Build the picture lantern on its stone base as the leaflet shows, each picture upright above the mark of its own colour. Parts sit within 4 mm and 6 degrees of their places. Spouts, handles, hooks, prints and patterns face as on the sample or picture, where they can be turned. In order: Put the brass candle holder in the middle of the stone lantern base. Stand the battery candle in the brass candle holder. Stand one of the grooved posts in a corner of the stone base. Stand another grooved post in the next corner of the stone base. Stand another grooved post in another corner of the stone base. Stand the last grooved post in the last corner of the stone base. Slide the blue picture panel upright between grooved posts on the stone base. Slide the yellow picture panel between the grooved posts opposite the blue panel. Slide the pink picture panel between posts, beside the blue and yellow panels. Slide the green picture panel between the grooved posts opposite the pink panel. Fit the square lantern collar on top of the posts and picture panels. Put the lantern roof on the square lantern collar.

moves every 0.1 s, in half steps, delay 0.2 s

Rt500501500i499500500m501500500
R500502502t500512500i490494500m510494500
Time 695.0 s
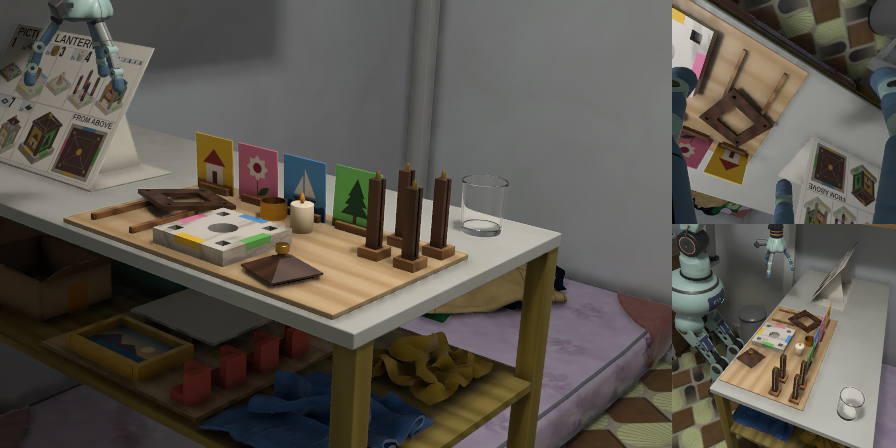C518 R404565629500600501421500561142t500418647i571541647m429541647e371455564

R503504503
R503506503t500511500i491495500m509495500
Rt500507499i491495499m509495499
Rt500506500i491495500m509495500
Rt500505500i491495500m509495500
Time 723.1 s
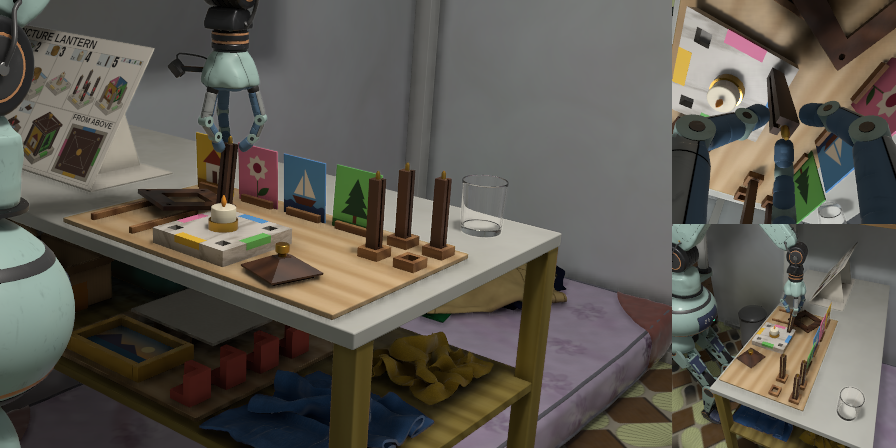C518 R462587634501600501564499577026t500479646i518510647m482510647e428471574

Rt500504500i495497500m505498500
Rt500505500i495497500m505497500
Rt500505500i495497500
Rt500505500i495497500m505497500
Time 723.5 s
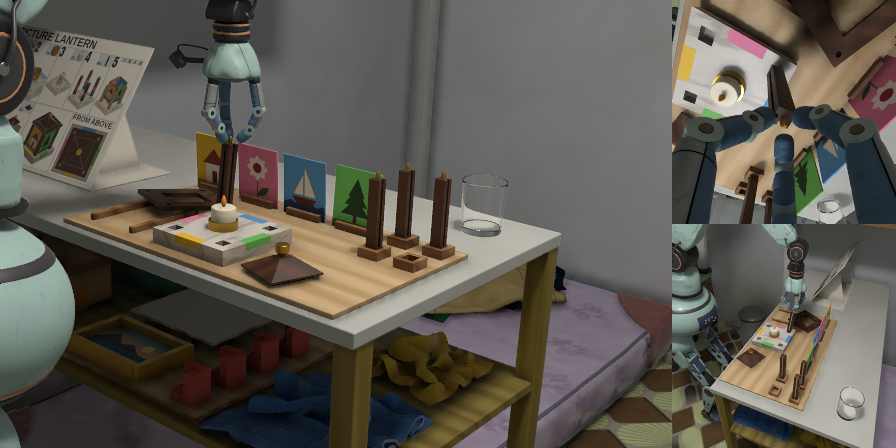C518 R462586634501600501564499577015t500484646i513507647m486508647e428470574

Rt500505500i495497500m505497500
Rt500505500i495497500m505497500
Rt500505500i499500499m505497499
Rt500504497i492496495m507496495
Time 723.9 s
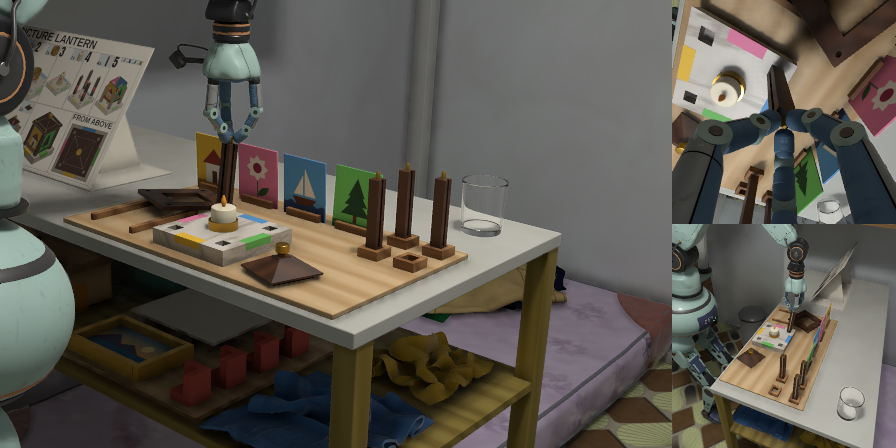C518 R462586634501600501564499577004t500490647i509505648m491505647e428470574

R495502497t500510494i485492490m513492491
R492504492t500511493i483490489m515491489
R489504486t500509495i486491491m513492492
R489506486t500506497i490494495m509495495
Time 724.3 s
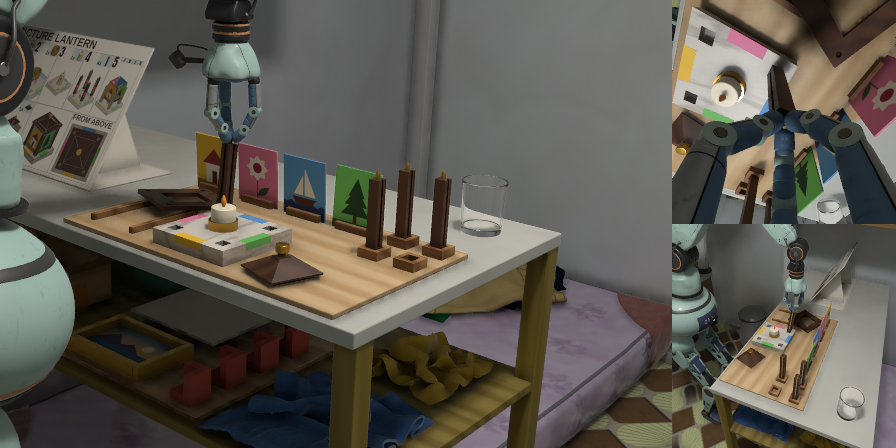C518 R461586634501600501564499577001t500491646i507504647m493504646e427470573

R491512490t500504498i493496496m506497496
R495516495
R498520499
R500524498i492495496m508496496
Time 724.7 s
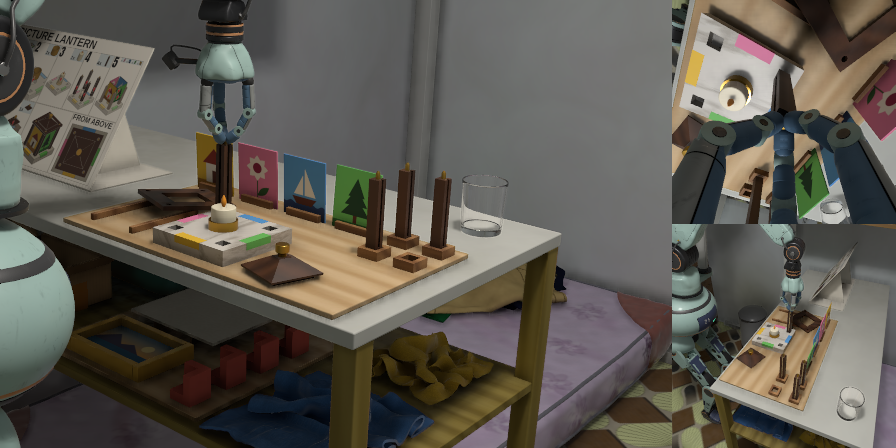C518 R459586632501600501564499577002t500491646i507504647m492504646e427469572

Rt500507497i490495495m510494495
R500520498t500508496i490494495m511494495
Rt500509496i489494494m512494494
Rt500510495i488493493m513493493
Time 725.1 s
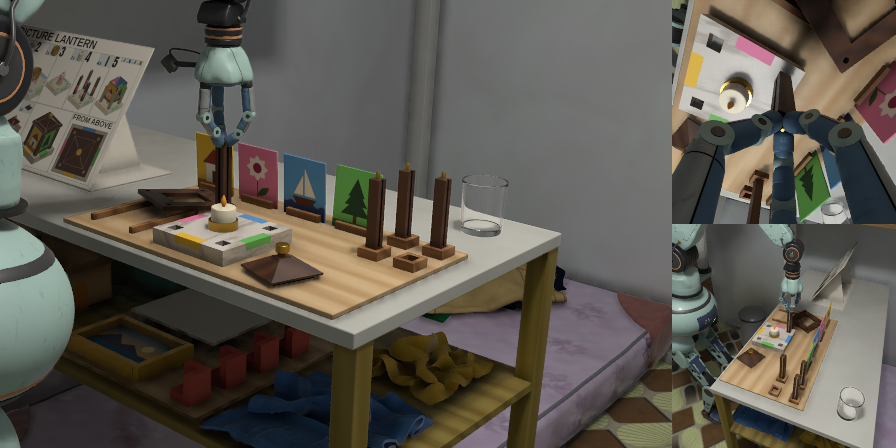C518 R459587632501600501564498577002t500490646i507503646m492504646e427469573

Ri486493492m514493492
R500522498t500511494i485492492m515492492
R500528498t500512494i485492491m516491491
R498532499t500513493i484491490m517491490
R498534499t500514492i483491489m518490489
Rt500515492i482490488m519490488
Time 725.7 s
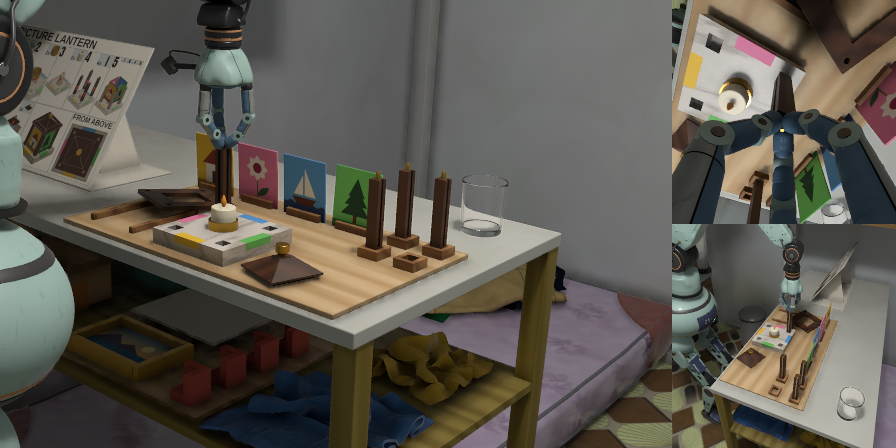C518 R459589632501600501564498577001t500490646i507503645m492504645e427470573

hold
R498528499
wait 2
R500522498
R500512498
R500504500
R500496500t500512493i484492490m516491490
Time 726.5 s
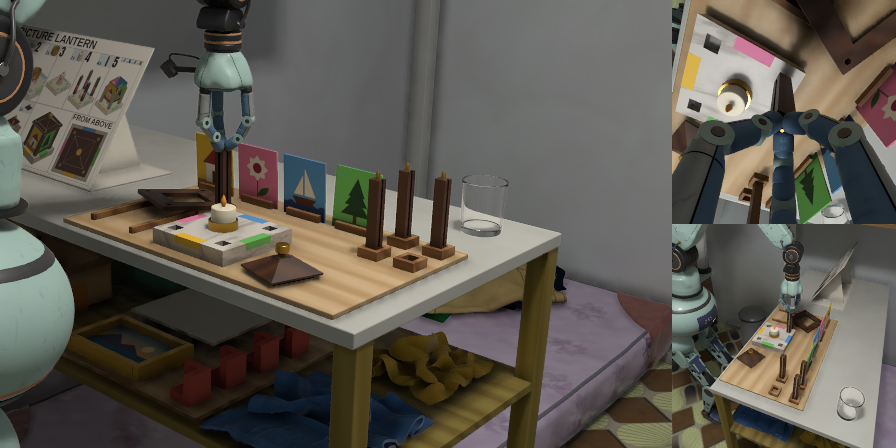C518 R459589632501600501564498577001t500490646i507503645m492504645e427470573

R500496500t500505497i493496496m507496496
Rt500499500i501500500m499500500
Rt500497500i503501500m497501500
Rt500495500i504503500m496502500
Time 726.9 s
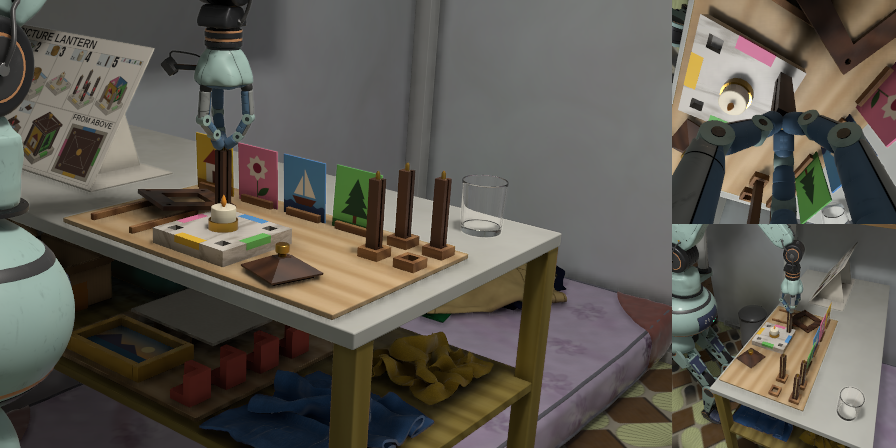C518 R459588632501600501564499577001t500490646i506503645m492504646e427470573

Rt500493500i508505500m494504500
Ri507505501
Rm496503501
Rt500499500
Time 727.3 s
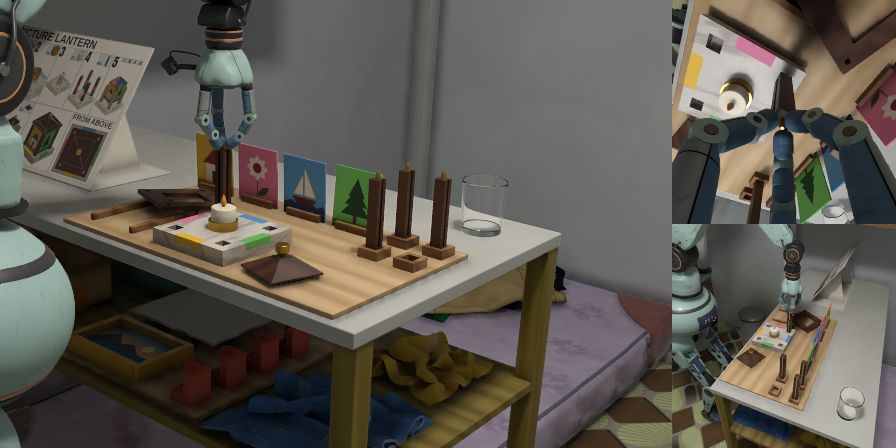C518 R459588632501600501564499577013t500484646i512506645m488507646e427470573

hold
hold
R517490492t500493500i507504500m493504500
R539480483
R564472473
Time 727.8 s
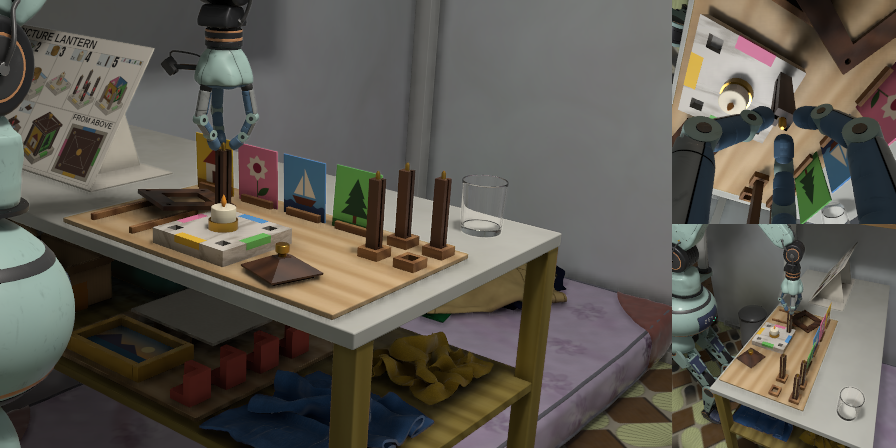C518 R459588631501600501564499577020t500482646i515509646m485509647e427469573

R583468466t500497500
R596470461500498500500
R600478460
R602488460
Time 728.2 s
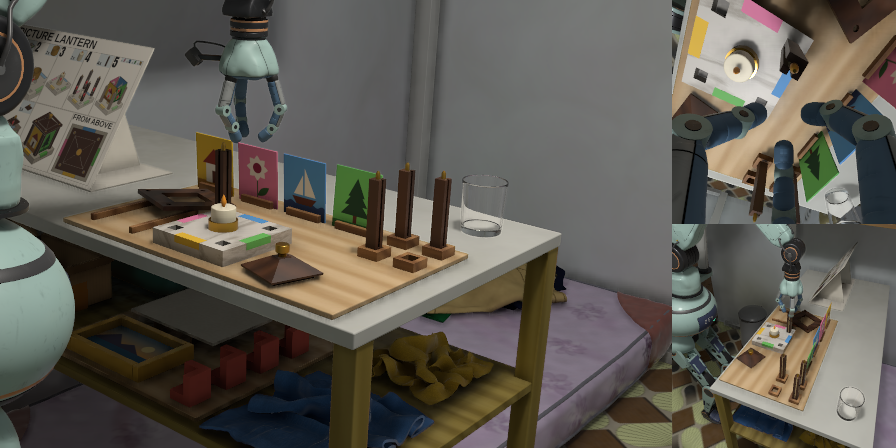C518 R475582625500600501564499577034t500475646i522513646m478512646e432469568

R603496458498500500500
R601506458
R603512458
R598516461500498498500
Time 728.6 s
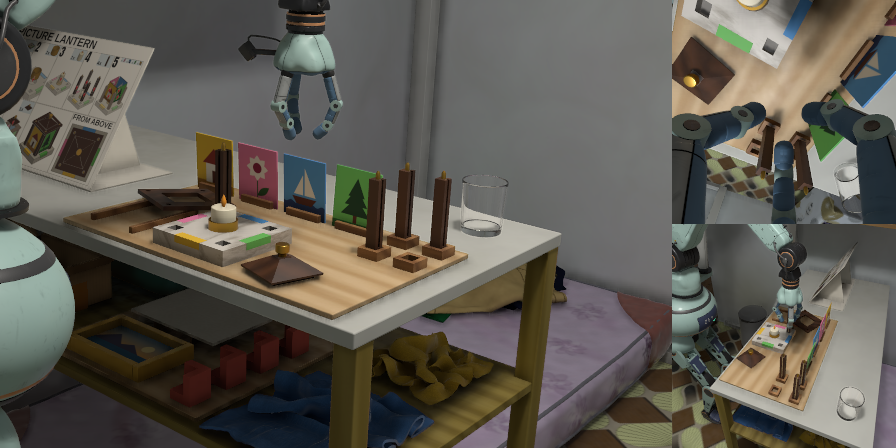C518 R497579616499600500563500578035t500474646i522513646m478512646e443474566

R590518463
R569518472
R549514480
R522508491
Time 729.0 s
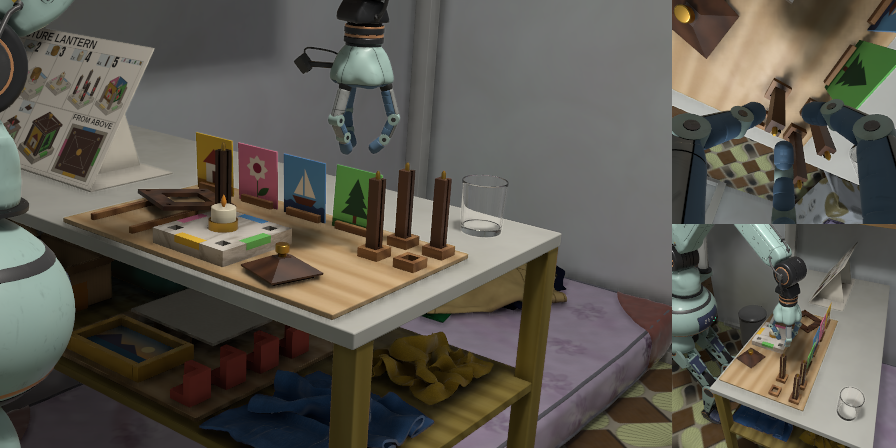C518 R518583608500600500562500578035t500474646i522513646m478512646e454482565

R507502496
hold
hold
R499518502
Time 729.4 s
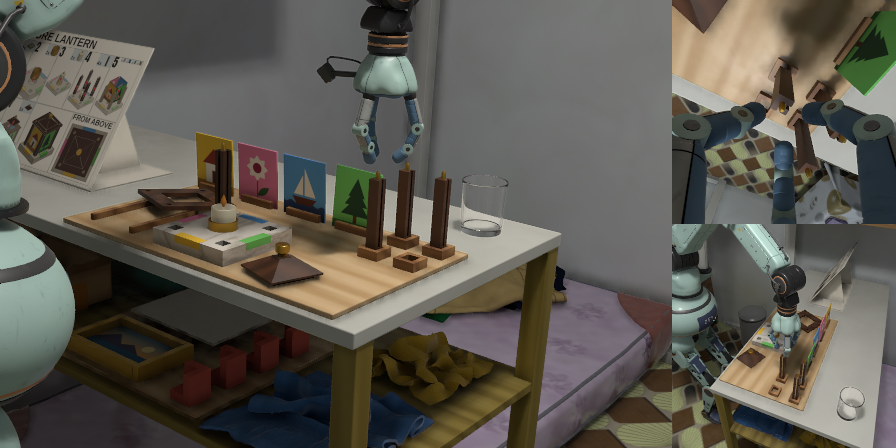C518 R522584606500600500562500578035t500474646i522513646m478513646e456483565

R499540502
R498564500
R500580500
R500580500
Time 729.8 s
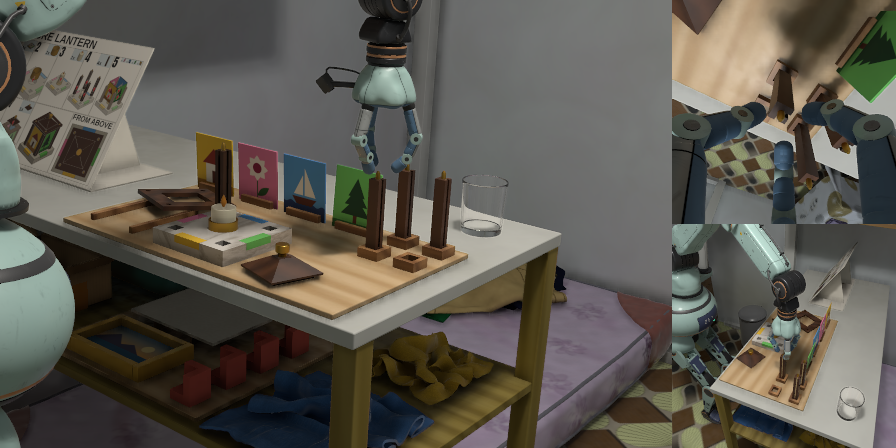C518 R522592606500600500562500578035t500474646i522513646m478513646e458486567

R500570500t500505500i496498500m504498500
R500550500
R500534500m504498500
R500516500t500505500i496498500m504498500
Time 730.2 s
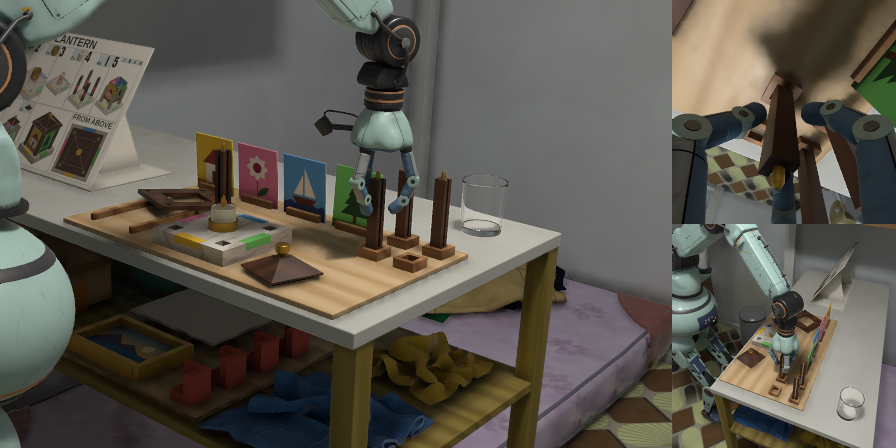C518 R522607606500600500562500578029t500478646i520511646m480511647e462494569

Rt500505500i496498500m504498500
R500500500i496498500m504498500
Rt500505500i496498500m504497500
Rt500502499i497498499m503498498
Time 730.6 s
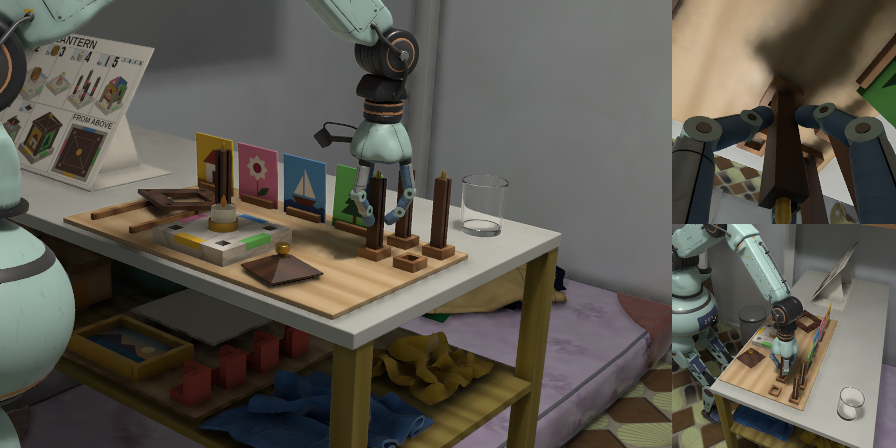C518 R522609606500600500562500578021t500482647i516510647m484510647e463495570

Rt500506497i492495496m508495495
R500498500t500509495i487492493m513492492
R498480500t500510495i487492493m514492493
R496456501i487493493m513493494
R480434501
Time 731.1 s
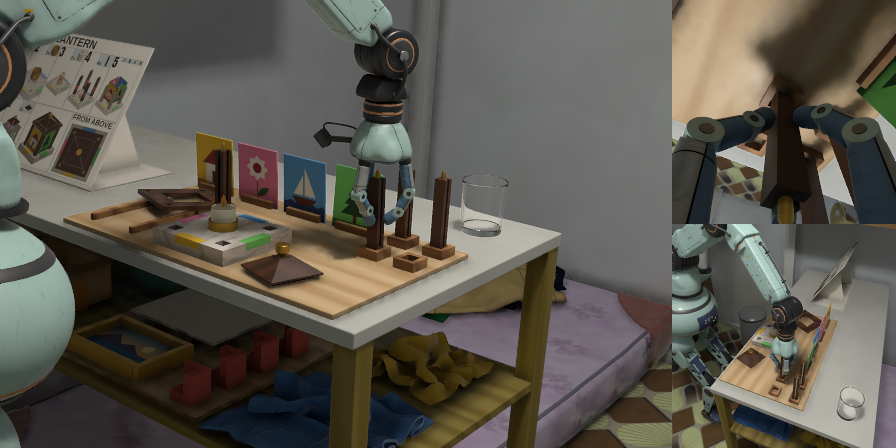C518 R522609606500600500562500578018t500484646i515508646m485508646e462494569

R459420501i487494493
R437416504m513494493
R421426506
R411440506
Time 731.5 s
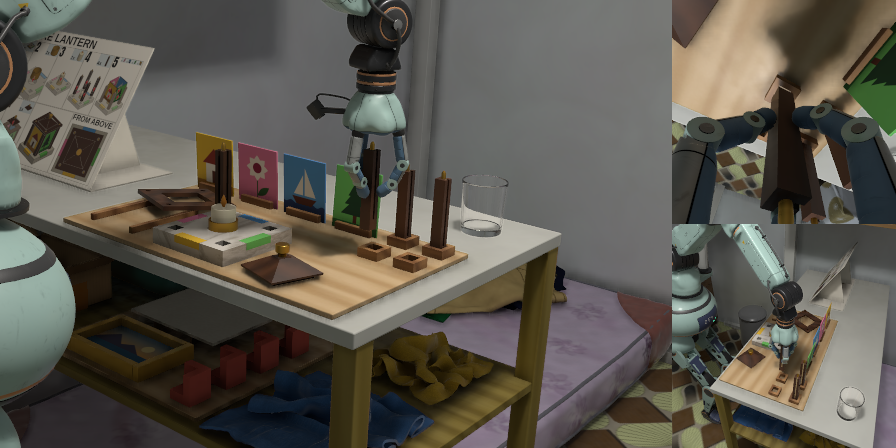C518 R516594607501600501562499578017t500484646i515508646m485508646e453481566

R403454506500502502500
R395470508
R393484508
R389494507500502500500
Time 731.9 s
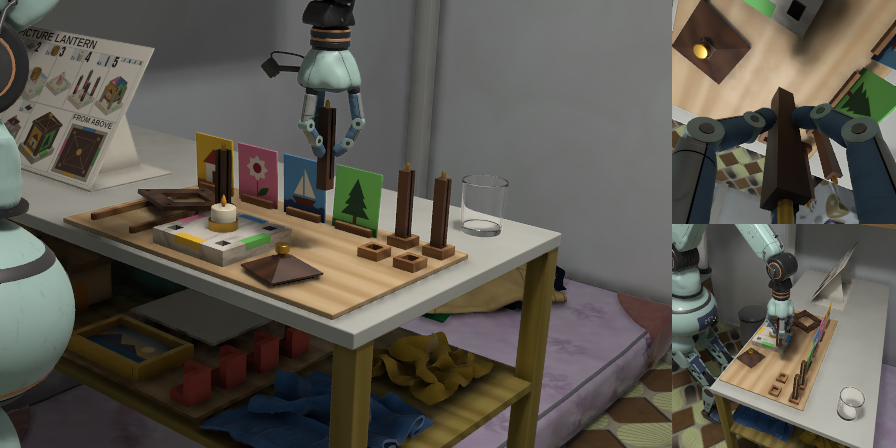C518 R496582608501600501563499578017t500484646i515508646m485508646e438468562

R391500507
R393508507
R393518508
R395532508
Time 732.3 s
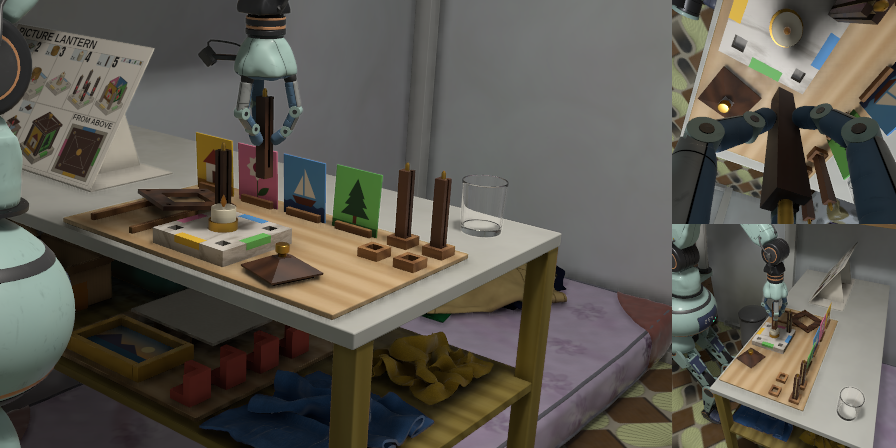C518 R472581609502600501564498577017t500484646i515508646m485508646e426462559

R403542506500502502500
R417558505
R435568505
R466562504
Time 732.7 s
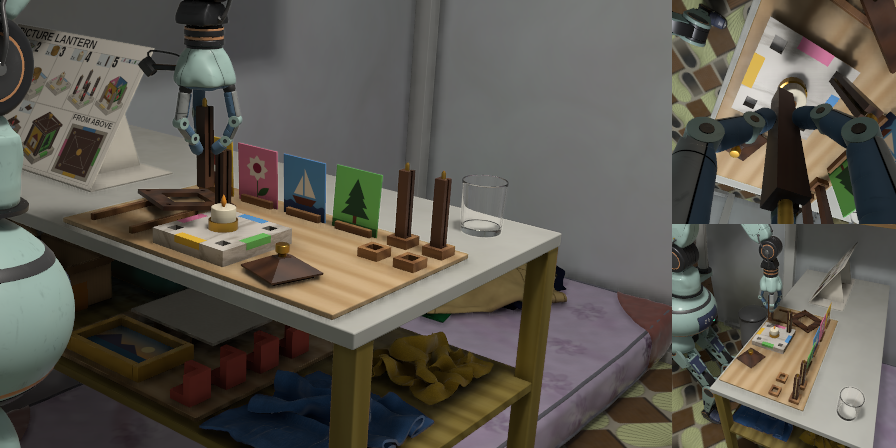C518 R450588611501600501565498576017t500484646i515508646m485508646e421461562

R488546501
R498526499
hold
hold
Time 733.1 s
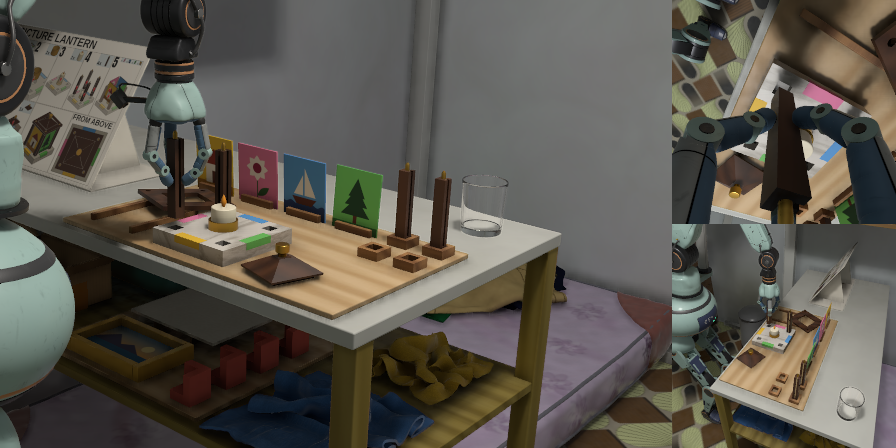C518 R443600611501600501565499576017t500484646i515508646m485508646e422465568

Ri487495493m513495494
R500502500502500500500
R500506500
R500510498502498501500
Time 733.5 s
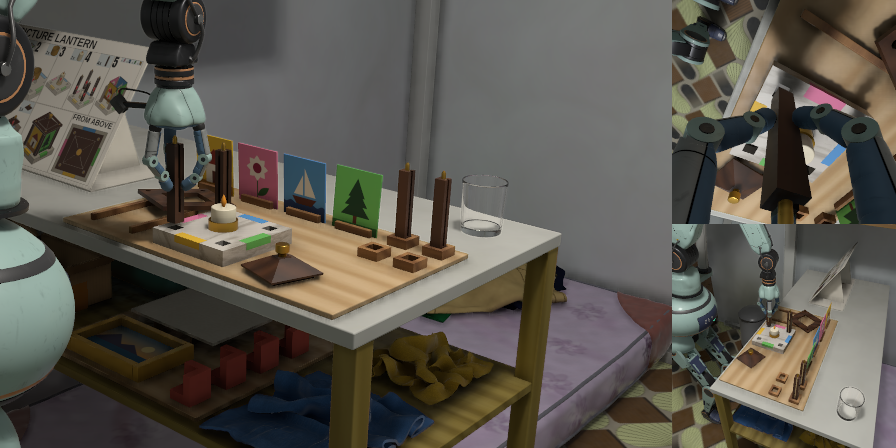C518 R443601611501600502565498576017t500484646i515508646m485508646e423465568

R500512498502498501500
R502512500
R500510500
R500510500
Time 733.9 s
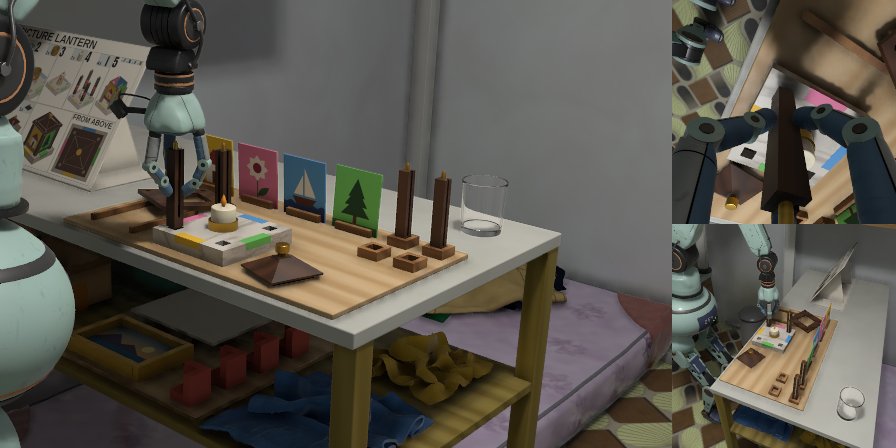C518 R443603611500600503564498577017t500485646i515508646m485508646e424466569

hold
Ri486494493m514495493
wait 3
R498502499t500505498i489496495m510496495
Rt500502500i496498499m504498499
Rt500499500i501500500m499500500
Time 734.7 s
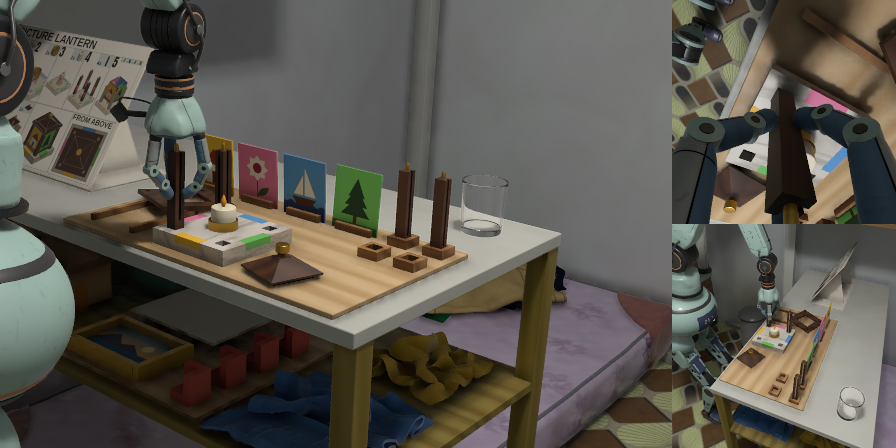C518 R443604611500600503564497577017t500485645i515509646m485509646e424466570

Rt500497500i503501500m498501500
Rt500495500i504502500m496502500
Rt500492500i505503500m495503500
Rt500494501
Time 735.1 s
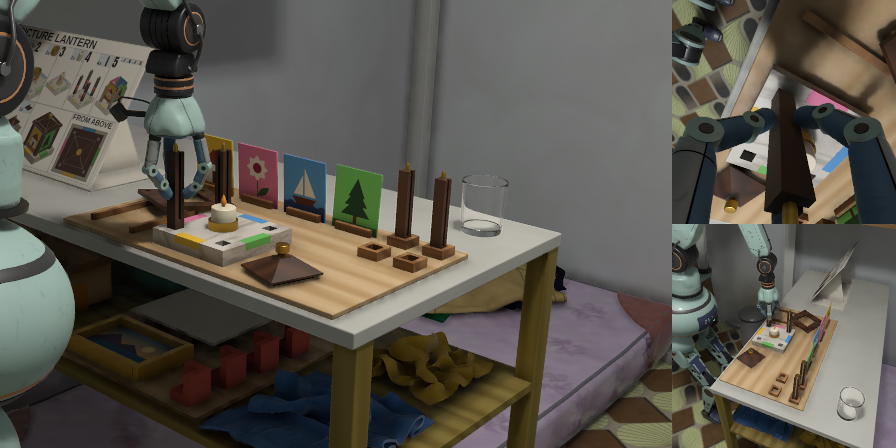C518 R443604611500600503564498577021t500483645i517510646m483510646e424466570

hold
hold
Rt500499500
hold
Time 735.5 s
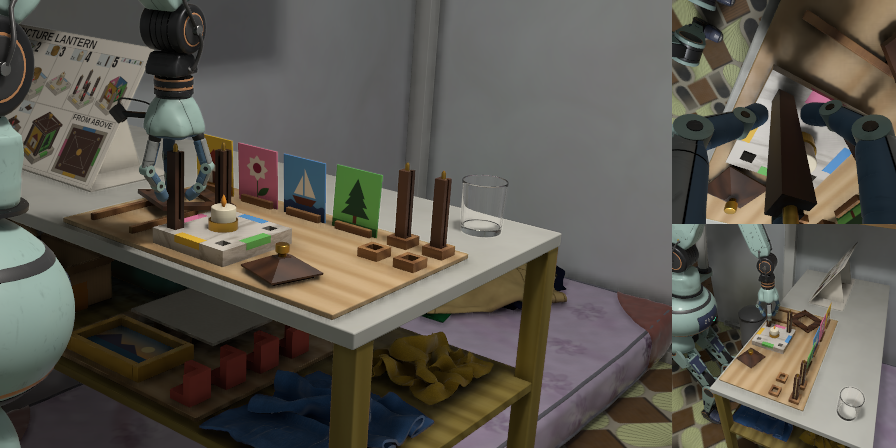C518 R443604611500600503564498577033t500476646i522512646m479512646e424466570

hold
R502480500
R502458501
R502436501
R500424500t500504500i496498500m504498500
R500432500
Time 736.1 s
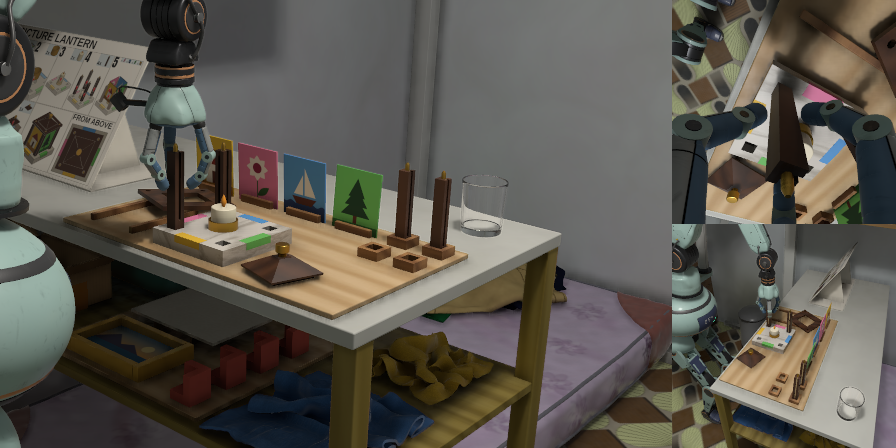C518 R443596611500600503564497577033t500476646i522512646m479512646e421462564

R500452500t500504500m504498500
R502476501t500504500i496498500m504498500
Rt500504500i496498500m504498500
R500504500t500504500m504497500
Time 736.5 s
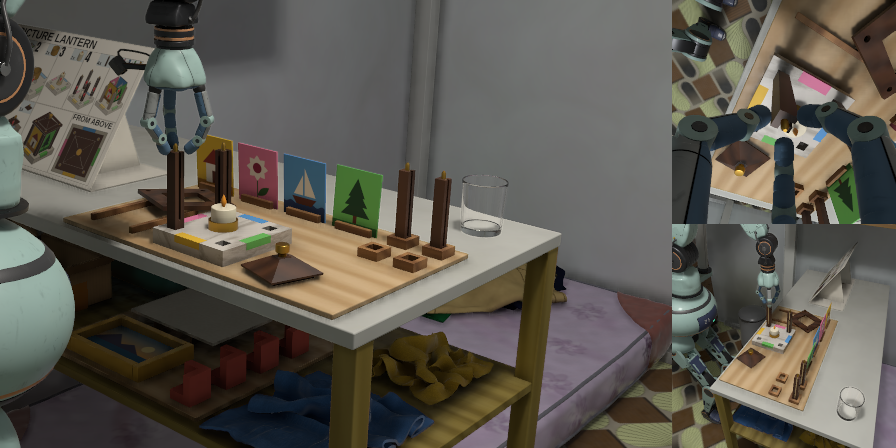C518 R443585611500600503564497577024t500480646i518510646m483510647e417458557

R498508499t500504500i496498500m504497500
R498512499t500504500i496498500m504497500
R500514498t500504500i496498500m504498500
R500516498t500504500i501500500m501500500
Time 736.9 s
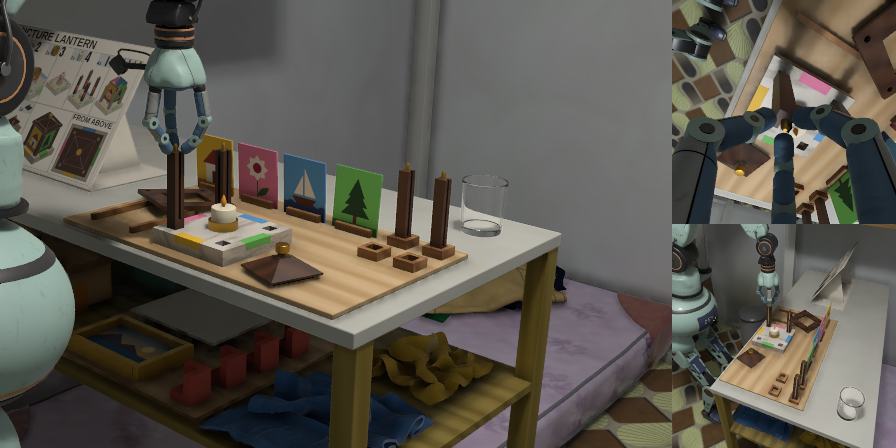C518 R443586611500600503564498577014t500485646i513508646m487507647e417459558

R500520498t500504498i494496497m507497496
R500524498i493495496m508496496
R499526496i492495496
R497530497i493496497m507496497
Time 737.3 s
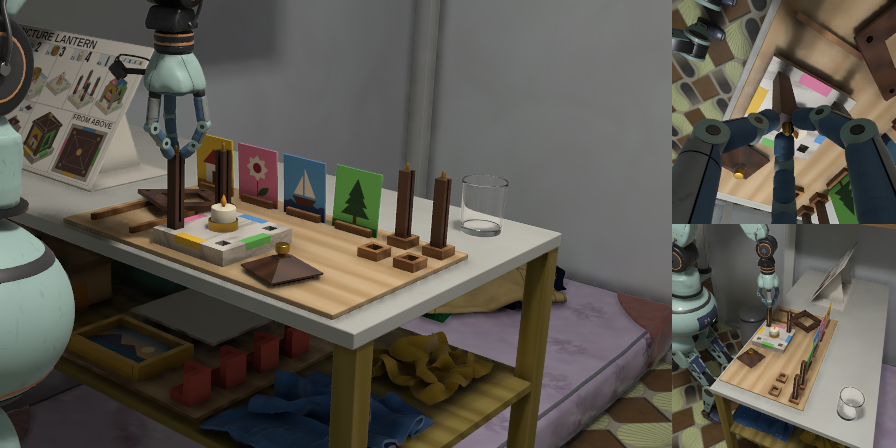C518 R443588611500600504564497577013t500487646i514508646m488507646e418459559

R497530497
hold
R500514498
R500506500
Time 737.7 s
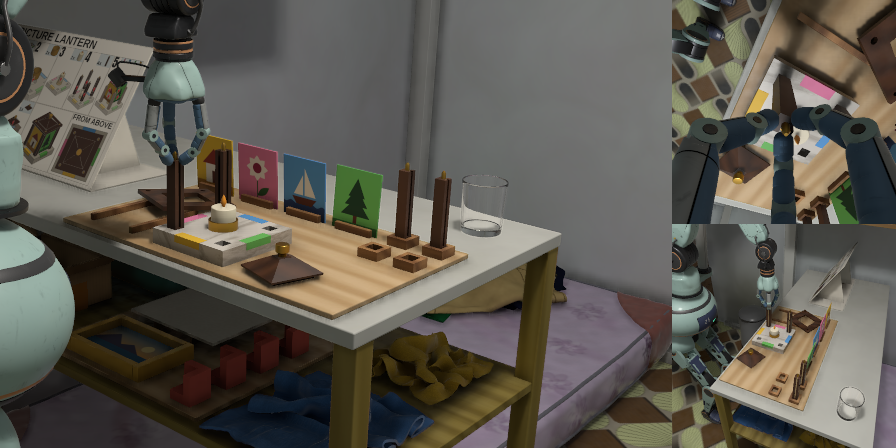C518 R443591611500600504564497577013t500486646i514508646m488507646e419460560

R500498500
R500492502
R500486502t500503499i494497498m505497498
Rt500499500i498499499m502500499
